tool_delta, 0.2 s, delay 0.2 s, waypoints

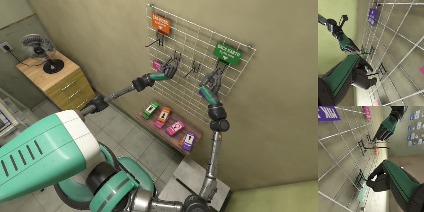R 244 481 464, 41 -59 70, -83 8 55, 0, tips 15 39 124, 16 53 126, 6 45 65, -10 42 57, -22 41 52. L 76 554 608, 48 -62 62, -79 0 61, 11, tips 15 -28 125, 15 -63 126, 6 -43 74, -10 -40 66, -22 -39 59. Base. Camera 1131, 1 85 52, 100 -1 0

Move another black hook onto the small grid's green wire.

R500500501500500500500t501508498i501492497m500500500r500500500l500500500 L499500502501501499498t500497500i500500500m500500500r500500499l500499499 B501500500
